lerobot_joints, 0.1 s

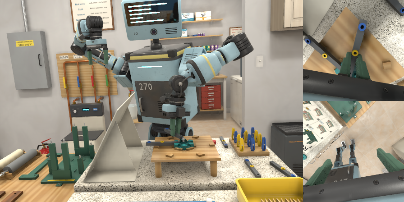R joints 142 43 -90 109 -51 106 -109, 326 -191 1317, 0 0 -100, 0 -100 0, 110. L joints -42 124 37 116 97 -57 -71, 418 322 1009, 11 -6 -99, -86 50 -12, 13. Torso joints 505. Base. Camera 1284 817 1336, -81 -56 -18, -56 82 -6
{"right_j1.pos": 142.5, "right_j2.pos": 43.2, "right_j3.pos": -90.1, "right_j4.pos": 109.0, "right_j5.pos": -50.9, "right_j6.pos": 105.9, "right_j7.pos": -108.7, "right_grip.pos": 100, "left_j1.pos": -42.3, "left_j2.pos": 123.5, "left_j3.pos": 37.0, "left_j4.pos": 116.0, "left_j5.pos": 97.0, "left_j6.pos": -56.9, "left_j7.pos": -70.7, "left_grip.pos": 12, "t1.pos": 505.3, "forward.pos": 0.0, "left.pos": 0.0, "turn_left.pos": 0.0}

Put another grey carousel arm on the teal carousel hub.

{"right_j1.pos": 142.4, "right_j2.pos": 43.2, "right_j3.pos": -90.1, "right_j4.pos": 109.0, "right_j5.pos": -50.9, "right_j6.pos": 105.9, "right_j7.pos": -108.7, "right_grip.pos": 100, "left_j1.pos": -42.9, "left_j2.pos": 123.9, "left_j3.pos": 36.9, "left_j4.pos": 116.1, "left_j5.pos": 96.6, "left_j6.pos": -56.3, "left_j7.pos": -70.1, "left_grip.pos": 0, "t1.pos": 505.3, "forward.pos": -0.1, "left.pos": -0.2, "turn_left.pos": 0.0}
